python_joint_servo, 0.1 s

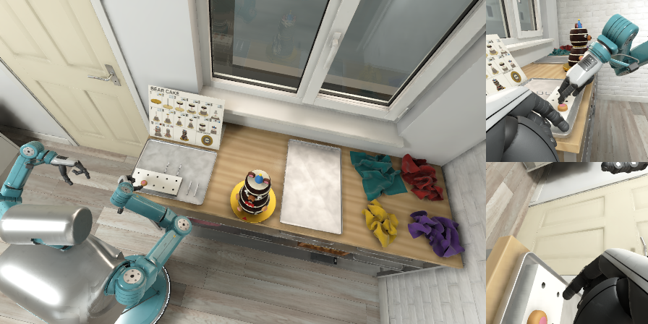R joints 71 5 -65 117 27 -93 0, 479 76 84, 52 -15 -84, 28 96 -1, 28, tips 15 17 125, 15 77 126, 6 43 74. L joints 12 57 26 117 120 -91 -3, 364 292 140, -37 -55 -75, -72 68 -14, 44, tips 15 -6 124, 15 -87 126, 6 -44 75. Torso joints 178. Base. Camera 195 -552 1263, 47 15 -87, 42 -91 7
right.servo_j([1.245, 0.087, -1.129, 2.050, 0.467, -1.615, 0.001])
right.gripper.move(0.028)
right.move_thumb(0.015, 0.017, 0.125)
right.move_index(0.015, 0.077, 0.126)
right.move_middle(0.006, 0.043, 0.074)
left.servo_j([0.213, 0.992, 0.458, 2.048, 2.090, -1.595, -0.050])
left.gripper.move(0.044)
left.move_thumb(0.015, -0.006, 0.124)
left.move_index(0.015, -0.087, 0.126)
left.move_middle(0.006, -0.044, 0.075)
torso.move(0.178)
base.move(0.000, 0.000, 0.000)

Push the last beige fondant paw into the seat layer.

right.servo_j([1.239, 0.092, -1.130, 2.050, 0.462, -1.606, 0.001])
left.move_thumb(0.015, -0.006, 0.125)
left.move_index(0.015, -0.087, 0.125)
